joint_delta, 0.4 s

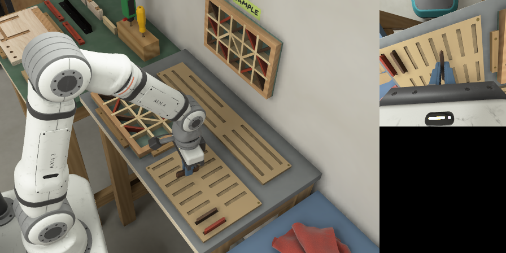R joints -12 12 129 -1 39 9, 435 75 58, 0 -1 -100, -6 100 -1, 7. Torso joints 480. Camera 195 -602 1049, 23 62 -75, 94 -34 0

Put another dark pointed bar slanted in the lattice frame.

R380550424513525746493
